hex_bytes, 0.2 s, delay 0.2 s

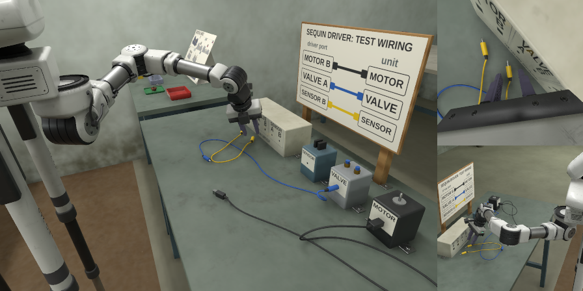R 88 439 907, 25 92 30, 96 -20 -19, 34. Base. Camera 484, -3 48 88, 100 6 0

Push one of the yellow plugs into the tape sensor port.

7FE80581C7F67F9816CB5800800800
